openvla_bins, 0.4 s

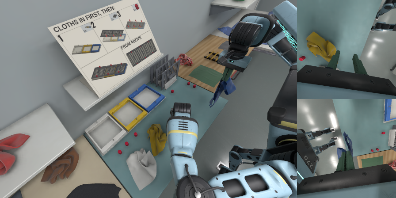R 369 -101 635, 10 65 76, -71 -48 51, 3. L 163 185 729, 9 65 76, 72 48 -50, 40. Base. Camera 821, -9 -64 -76

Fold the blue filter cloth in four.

128 128 128 128 128 128 7 128 128 128 128 128 128 94 128 128 128
